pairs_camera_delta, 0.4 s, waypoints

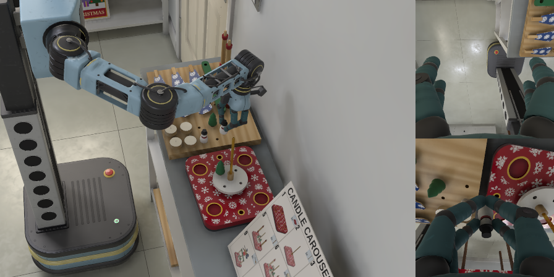R 66 -47 1805, -21 70 68, 42 69 -59, 0, tips 19 -5 131, 19 7 131, -19 17 131, -19 -13 131. L -155 -560 1995, -4 65 76, 23 75 -63, 112, tips 19 66 131, 19 -66 131, -19 -66 131, -19 66 131. Base. Camera 1475, 4 -65 -76

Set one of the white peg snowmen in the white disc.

R: position x=+35 y=+64 z=-67 rotation rx=-0.6 ry=+4.9 rz=+5.1 thumb thumb_x=+0 thumb_y=+2 thumb_z=-1 index index_x=+0 index_y=-4 index_z=-2 middle middle_x=+0 middle_y=-4 middle_z=-2 ring ring_x=+0 ring_y=+5 ring_z=-2 | L: position x=+0 y=+0 z=+0 rotation rx=+0.0 ry=+0.0 rz=+0.0 | base forward=+0 left=+0 turn_left=+0.0
